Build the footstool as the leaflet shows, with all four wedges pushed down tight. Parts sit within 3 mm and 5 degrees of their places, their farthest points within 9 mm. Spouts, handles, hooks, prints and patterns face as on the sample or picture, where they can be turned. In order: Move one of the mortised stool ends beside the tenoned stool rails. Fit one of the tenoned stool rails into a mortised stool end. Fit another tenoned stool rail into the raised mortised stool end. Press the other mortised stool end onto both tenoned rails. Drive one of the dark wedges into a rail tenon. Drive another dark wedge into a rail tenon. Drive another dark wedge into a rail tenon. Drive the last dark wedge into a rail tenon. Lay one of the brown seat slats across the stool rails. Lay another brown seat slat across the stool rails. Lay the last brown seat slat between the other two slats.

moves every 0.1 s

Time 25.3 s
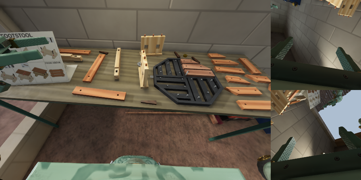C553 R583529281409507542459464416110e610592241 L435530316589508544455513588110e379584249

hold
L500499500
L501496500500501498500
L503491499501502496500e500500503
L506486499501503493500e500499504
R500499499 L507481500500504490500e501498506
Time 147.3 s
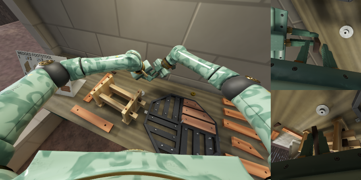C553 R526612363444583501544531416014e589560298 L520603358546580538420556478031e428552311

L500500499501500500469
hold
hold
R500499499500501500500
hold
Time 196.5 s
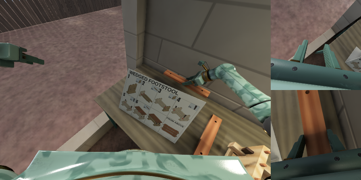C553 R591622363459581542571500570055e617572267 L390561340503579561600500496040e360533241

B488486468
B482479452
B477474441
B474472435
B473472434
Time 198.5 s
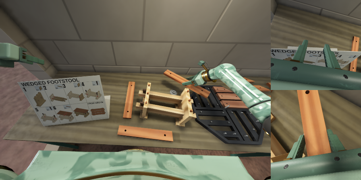C553 R591622363458581542571500570055e615572268 L390560340503579561600500496040e358533242

hold
hold
hold
hold
hold
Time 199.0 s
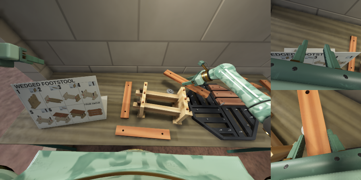C553 R591622363459581542571500570055e617572268 L390560340503579561600500496040e360533241

hold
hold
R499498499
R497494498500499500500
R494487496500497500500
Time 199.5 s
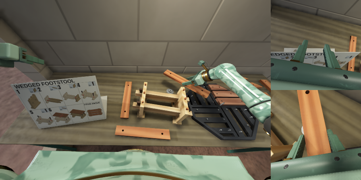C553 R591621362458581542571500571055e617571267 L390560340503579561600500496040e360533241

R487474494500495500500
R481464491500493500500
R476458489500491500500
R472457487500489501500
R467465484500487501500
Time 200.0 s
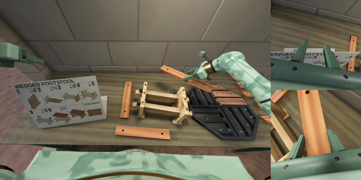C553 R580603358453581536560500580055e620565268 L390560340503579561600500496040e360533241

R461475481500485501500
R455487479500483500500
R451495477499482500500
R452500477499482501500
R457503479500483501500
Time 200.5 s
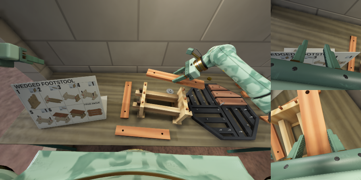C553 R556596347444581519533500594055e617565273 L390560340503579561600500496040e360533241

R469507484500488500500
R479511490500492500500
R490511495
R498508498
R500504499
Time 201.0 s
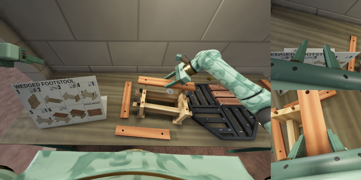C553 R546601343442581511520500598055e613569275 L390560340503579561600500496040e360533241

hold
hold
hold
R501500500
R501501500
R500504500
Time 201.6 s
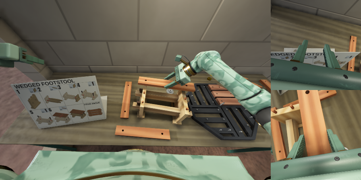C553 R546602343442581512520500598055e613569275 L390560340503579561600500496040e360533241

R500506499
R501506499
R501506500
R500508500499500500500
R499509499
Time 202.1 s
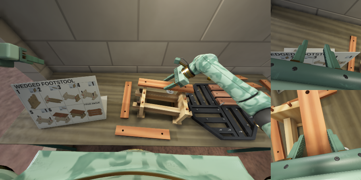C553 R546606343442581511520501598055e612571274 L390560340503579561600500496040e359533241

R500510499
R499510499
R499508500500500499500
R499506500
hold
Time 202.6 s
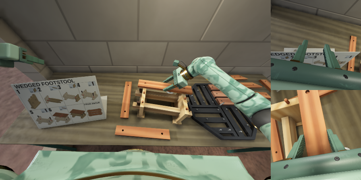C553 R546609343442581511520501598055e612572274 L390560340503579561600500496040e360533242

hold
R499504500499500500513
hold
hold
hold
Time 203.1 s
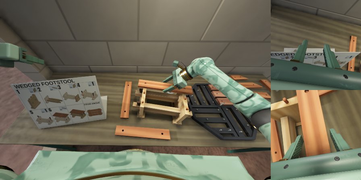C553 R546610343442581511520501598068e612573274 L390560340503579561600500496040e360533241

L501499499500500500515
R500496499 L506499500
R500492499 L514500501499500500514
R501486500 L527500502497500500500
R501482500 L539500503496500500507
